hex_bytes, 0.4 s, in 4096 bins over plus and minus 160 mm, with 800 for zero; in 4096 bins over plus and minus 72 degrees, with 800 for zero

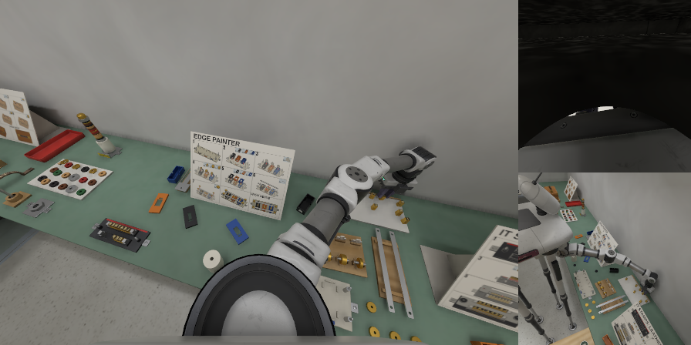R 549 637 427, 0 100 0, 100 0 -8, 21. Base. Head 0 49. Camera 678, 0 75 66, 100 0 0

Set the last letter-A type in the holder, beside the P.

800800800800800800FFF800800800800800
